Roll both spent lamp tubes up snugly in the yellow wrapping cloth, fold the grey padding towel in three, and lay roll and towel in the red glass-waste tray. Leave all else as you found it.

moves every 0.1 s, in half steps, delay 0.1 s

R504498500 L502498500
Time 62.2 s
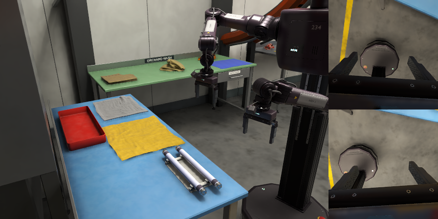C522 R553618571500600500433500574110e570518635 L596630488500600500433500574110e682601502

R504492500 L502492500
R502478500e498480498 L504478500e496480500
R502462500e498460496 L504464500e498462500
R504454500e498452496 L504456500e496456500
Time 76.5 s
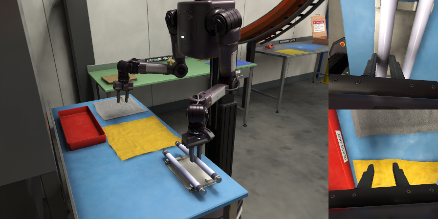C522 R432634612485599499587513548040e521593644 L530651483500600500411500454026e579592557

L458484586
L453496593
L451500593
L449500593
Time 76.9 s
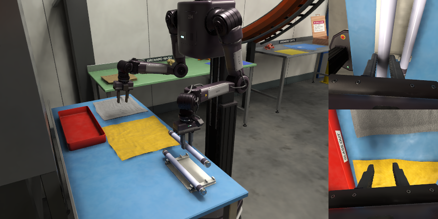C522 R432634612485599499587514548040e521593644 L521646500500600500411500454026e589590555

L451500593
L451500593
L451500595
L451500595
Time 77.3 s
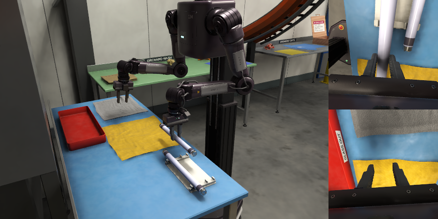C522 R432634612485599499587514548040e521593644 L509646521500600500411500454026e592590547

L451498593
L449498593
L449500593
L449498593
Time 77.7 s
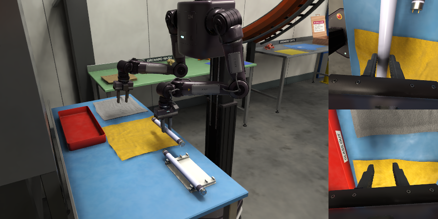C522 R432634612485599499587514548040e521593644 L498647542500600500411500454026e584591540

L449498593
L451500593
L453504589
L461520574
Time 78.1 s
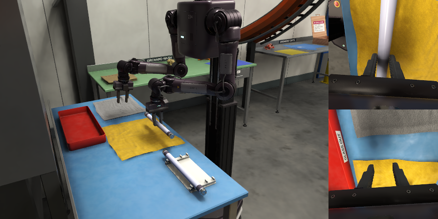C522 R432634612485599499587514548040e521593644 L486647562500600500411500454026e570593541

L471540555
L486552531
L499554508
L502544498
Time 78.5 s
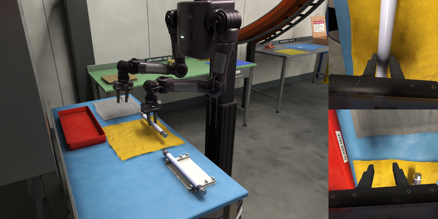C522 R432634612485599499587514548040e521593644 L479655575500600500411500454026e562592552

L502528498
L502512498
hold
hold
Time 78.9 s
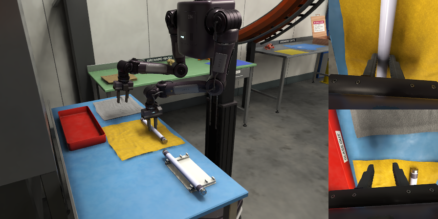C522 R432634612485599499587514548040e521593644 L479663575500600500411500454026e563592556

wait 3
L502498498
L502498496
hold
hold
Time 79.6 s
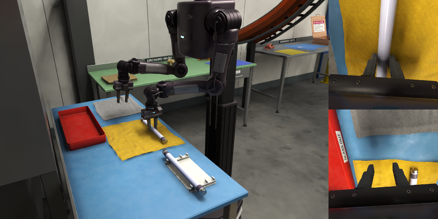C522 R432634612485599499587514548040e521593644 L479663574500600500411500454026e563592556

hold
L504498500500500500510
L504498500500500500509
L502498498
hold
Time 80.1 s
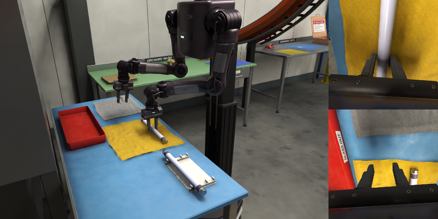C522 R432634612485599499587514548040e521593644 L479663574500600500411500454036e563592556

L502486498
L502464500
L505448489498498500500
L511438473
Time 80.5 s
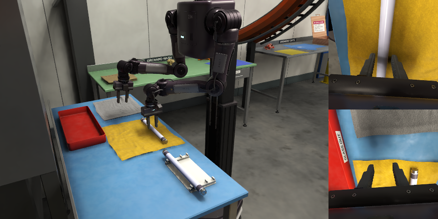C522 R432634612485599499587514548040e521593644 L479657574500600500411500454035e563592554

L520448446498500500500
L530468417496500498500
L538484400496500496500
L538490396496500498500
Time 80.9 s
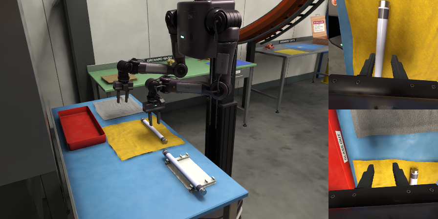C522 R432634612485599499587514548040e521593644 L484648560501600498412500453035e566593542

L538490396494500497500
L538488398494500497500
L536488398494500497500
L536490396494500497500
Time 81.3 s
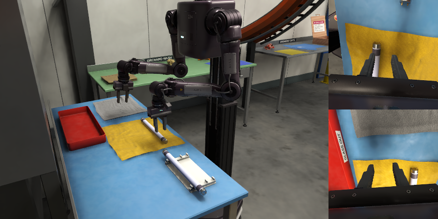C522 R432634612485599499587514548040e521593644 L493645537503600495411500453035e576592534

L536490396494500497500
L538490398494500497500
L538490398494500497500
L536490398494500497500
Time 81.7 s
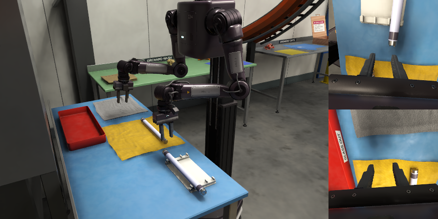C522 R432634612485599499587514548040e521593644 L501643513505599491411500454035e583591532

L536488400494500497500
L536488398494500497500
L536490400494500497500
L533490407
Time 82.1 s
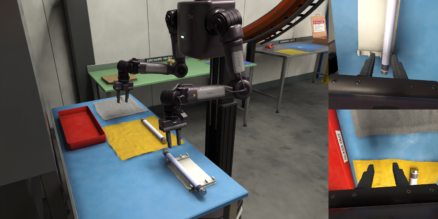C522 R432634612485599499587514548040e521593644 L510641490507599487411500454035e585590533

L527490423496500498500
L521492442
L514494463496500500500
L506496487
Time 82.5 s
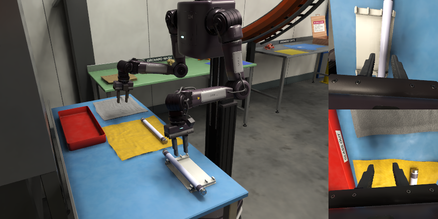C522 R432634612485599499587514548040e521593644 L515640474508599486411500454035e583591532

hold
hold
hold
hold
L502500504
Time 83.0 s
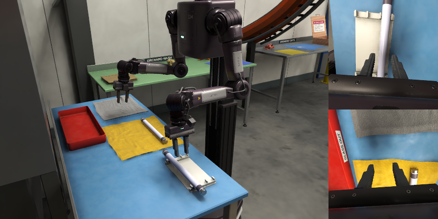C522 R432634612485599499587514548040e521593644 L515639473508599485411500454035e583591532

hold
L500498502
L500498502
hold
L502502500502500500513
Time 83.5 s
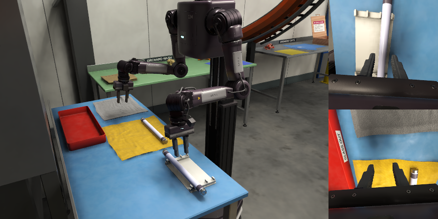C522 R432634612485599499587514548040e521593644 L515640474508599485411500454035e583591532

L502522498509500505500
L500544498517500510500
L500562500519500510500
L500570500517502508500
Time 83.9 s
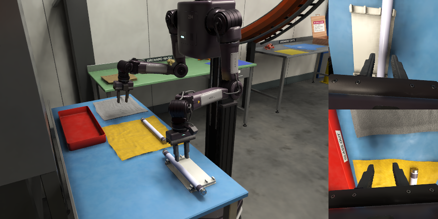C522 R433634612485599499587514548040e521593644 L515647473503600494411500453036e576592539

L502566502509502505500
L502552502
L502526502
L502506500
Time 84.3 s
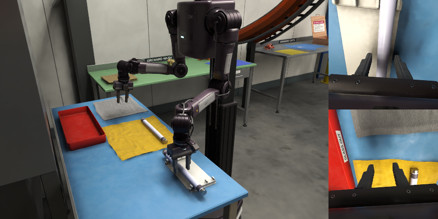C522 R432634612485599499587514548040e521593644 L515660473500600500411500454048e565593546

L502498500
hold
hold
hold
L502498500
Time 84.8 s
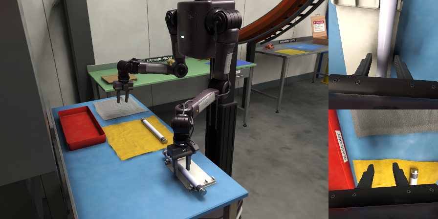C522 R432634612485599499587513548040e521593644 L515660473500600500411500454048e565593546

L502498498
hold
hold
hold
L502498502500500500476
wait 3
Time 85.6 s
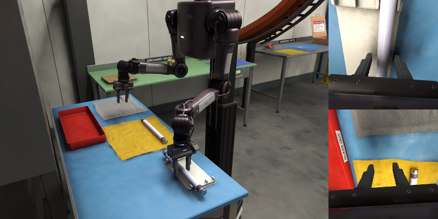C522 R432634612485599499587514548040e521593644 L515660473500600500411500454048e565593546

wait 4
L502498500500500500497
hold
hold
hold
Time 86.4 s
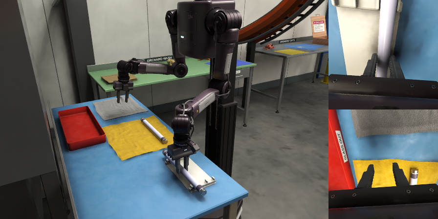C522 R432634612485599499587514548040e521593644 L515660473500600500411500454026e565593545

hold
Le508500499
hold
Le508500497
L500494502
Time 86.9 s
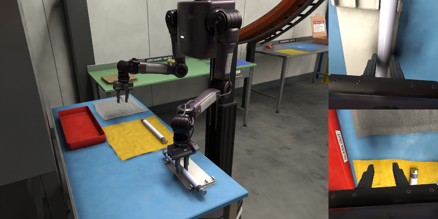C522 R432634612485599499587514548040e521593644 L515660473500600500411500454026e566593545

L502474502
L499452506
L494438517
L486436537
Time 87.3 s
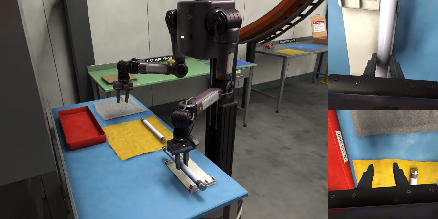C522 R432634612485599499587513548040e521593644 L515653474500600500411500454026e569593545

L474458563e524500515
L463484588e526500521
L458496600
L456498600
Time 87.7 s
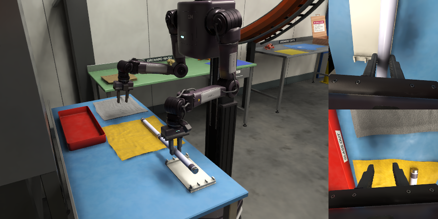C522 R432634612485599499587513548040e521593644 L508646489500600500411500454026e575593548

L456500600
L458502598
L458502598
L458500598
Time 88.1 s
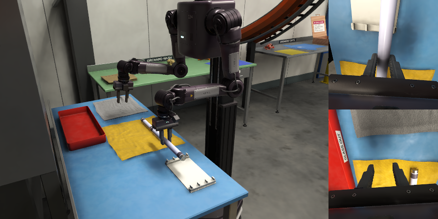C522 R432634612485599499587514548040e521593644 L498646511500600500411500454026e580592547

L456498598
L456500598
L458500598
L458498600
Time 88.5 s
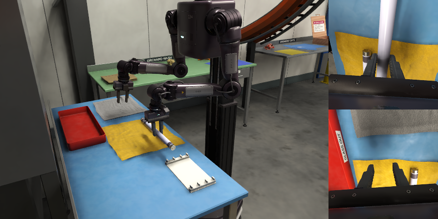C522 R432634612485599499587514548040e521593644 L487647533500600499411500454026e577593543

L458498600
L458500598
L459502596
L459506594
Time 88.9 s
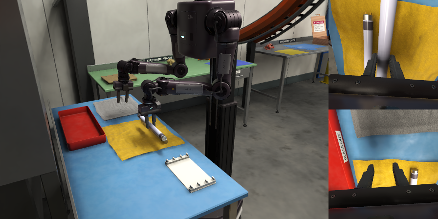C522 R432634612485599499587514548040e521593644 L477647555500600499411500454026e567593543

L467526575
L478546552
L493556527
L501556506
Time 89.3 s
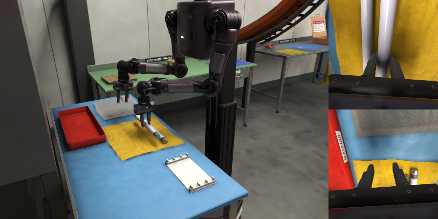C522 R432634612485599499587514548040e521593644 L470655570500600499411500454026e557592550

L504544496
L504528498
L502512500
L502502500500498500500e500500496
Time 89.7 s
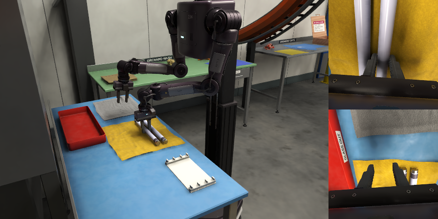C522 R432634612485599499587514548040e521593644 L470664570500600500411500454026e556591554

hold
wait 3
L502498498500500500509
hold
hold
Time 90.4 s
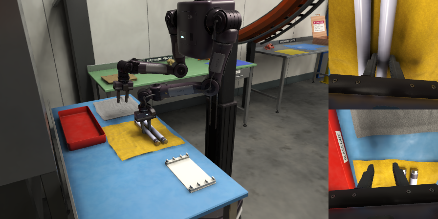C522 R432634612485599499587514548040e521593644 L470664570500600500412500453026e557591554

hold
hold
hold
hold
R518502504500500498500 L502482498
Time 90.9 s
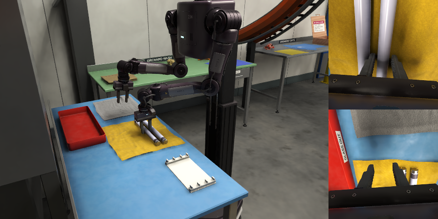C522 R432634612485599499587514548040e521593644 L470664570500600500412500453035e556591554

R543510513500500496500 L502456498
R568516522501502492500 L517442494
R585520528501502490500 L542444485
R593524531501500490500 L568462474
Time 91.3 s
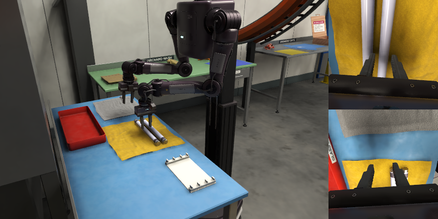C522 R443637616490599499588509547040e528592645 L472654569500600500412500453035e558592551

R595526529501500490500 L585486466
R592532519501502490500 L593500463
R592538509501502490500 L595504461
R582544489 L593506461500500500500
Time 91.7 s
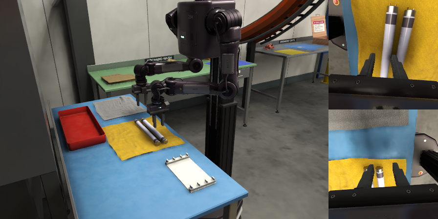C522 R463644621497600500589502546040e545587650 L491651561500600500412500453035e575593543

R572552468498500496500 L593506461
R561550463 L578514469
R544540465 L555528480
R527526477 L531526490
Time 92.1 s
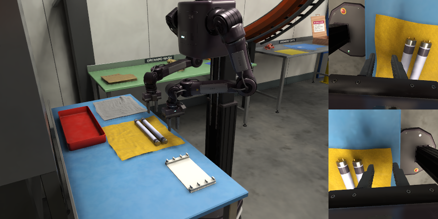C522 R479654615500600500589500546040e547583668 L510654554499600500412500453035e595589542

L512512497
R502500498
hold
hold
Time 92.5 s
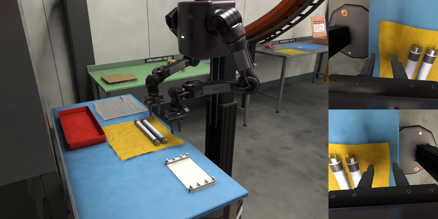C522 R481657613500600500589500546040e543583673 L512656553500600500412500453035e599587544

hold
R502498500
R502498498 L500500502
hold
hold
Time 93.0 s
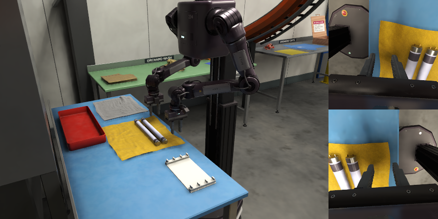C522 R481656613500600500589500546040e543583673 L512657553500600500411500453035e599587544

R502502500 L500502500500500500505
R504522500e476502517 L496522498
R506540503 L495540495
R504540504 L496538498
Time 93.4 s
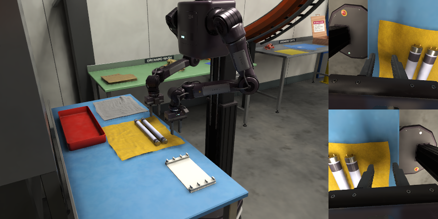C522 R481659613500600500589500546040e541583674 L511659553500600500411500453035e598588545

R502528502 L500528502
R504514500 L502514500
L504504498
hold
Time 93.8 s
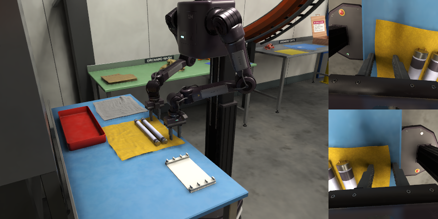C522 R481665613500600500589500546040e537583677 L510665553500600500411500453039e597588550

hold
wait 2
R502502500 L502504500
R502504500
hold
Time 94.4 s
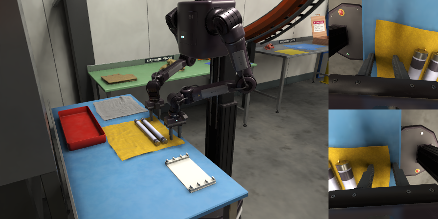C522 R481665613500600500589500546040e536583677 L510665553500600500411500453039e597588550

L502506500
hold
hold
R502504500502500498460 L502506500500500498460
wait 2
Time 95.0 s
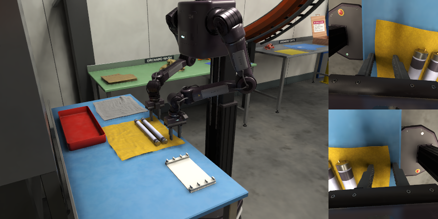C522 R481665613500600500589500546040e536583677 L511665553499600500412499453039e596588549

R502504500500500500500 L502504500
hold
L504504500
hold
